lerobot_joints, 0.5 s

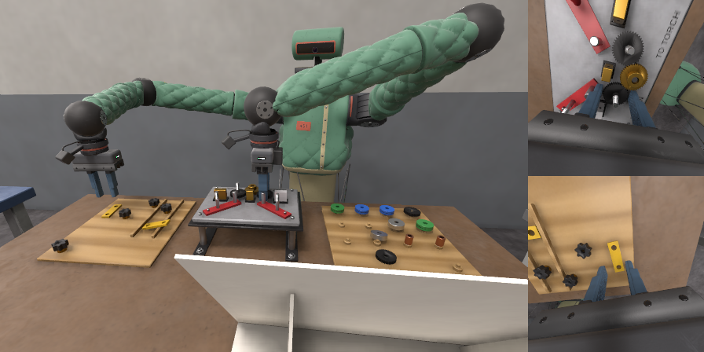R joints 116 66 -118 94 100 -86 11, 780 -546 65, 0 0 -100, 24 -97 0, 32. L joints 119 15 -116 97 -64 71 -10, 740 -93 96, 0 0 -100, -99 -15 0, 45. Torso joints 532. Camera 1300 44 376, -90 -22 -38, -23 97 -1
{"right_j1.pos": 116.4, "right_j2.pos": 65.8, "right_j3.pos": -117.5, "right_j4.pos": 94.1, "right_j5.pos": 99.9, "right_j6.pos": -85.8, "right_j7.pos": 11.4, "right_grip.pos": 29, "left_j1.pos": 118.9, "left_j2.pos": 15.5, "left_j3.pos": -115.6, "left_j4.pos": 97.5, "left_j5.pos": -63.8, "left_j6.pos": 70.8, "left_j7.pos": -10.2, "left_grip.pos": 41, "t1.pos": 532.1}

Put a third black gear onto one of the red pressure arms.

{"right_j1.pos": 116.3, "right_j2.pos": 65.8, "right_j3.pos": -117.5, "right_j4.pos": 94.2, "right_j5.pos": 99.9, "right_j6.pos": -85.7, "right_j7.pos": 11.5, "right_grip.pos": 29, "left_j1.pos": 122.7, "left_j2.pos": 17.9, "left_j3.pos": -115.4, "left_j4.pos": 96.9, "left_j5.pos": -60.3, "left_j6.pos": 73.8, "left_j7.pos": -5.9, "left_grip.pos": 46, "t1.pos": 533.1}
